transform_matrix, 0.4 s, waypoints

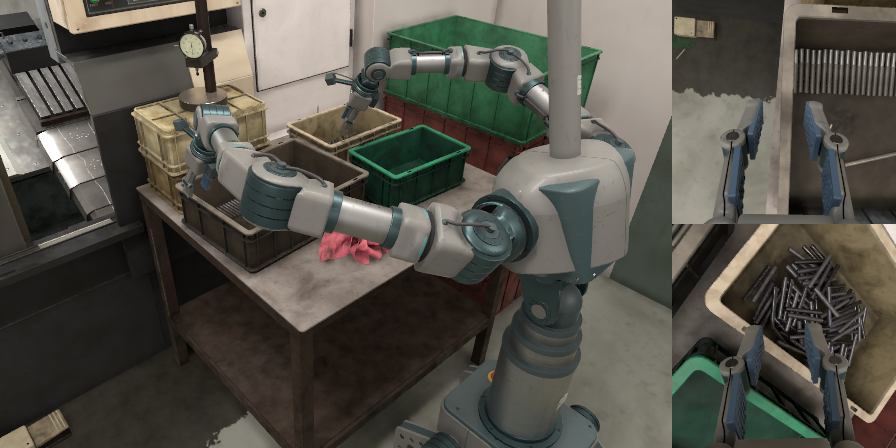R 739 -92 895, 50 0 -87, 62 -70 36, 36. L 713 403 880, 46 3 -89, 6 -100 0, 36. Base. Camera -307 905 1526, 61 -56 -56, -67 -74 1
right matrix: 0.606 0.620 0.499 0.739 0.715 -0.700 0.002 -0.092 0.350 0.355 -0.867 0.895; gripper: 0.036
left matrix: 0.886 0.056 0.461 0.713 0.048 -0.998 0.029 0.403 0.462 -0.004 -0.887 0.880; gripper: 0.036
base: 0.000 0.000 0.000

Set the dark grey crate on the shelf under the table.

right matrix: 0.831 0.269 0.487 0.691 0.299 -0.954 0.017 -0.025 0.469 0.132 -0.873 0.891
